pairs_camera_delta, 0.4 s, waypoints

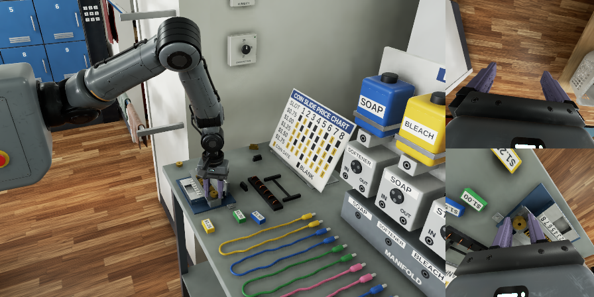R -30 148 1185, 1 86 51, -99 -8 15, 34. L -864 9 1474, 1 86 51, -93 19 -31, 94. Base. Camera 786, -1 -86 -51

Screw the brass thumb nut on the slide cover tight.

R: position x=+0 y=-1 z=+0 rotation rx=-0.4 ry=-43.0 rz=-25.4 | L: position x=+0 y=+0 z=+0 | base forward=+0 left=+0 turn_left=+0.0
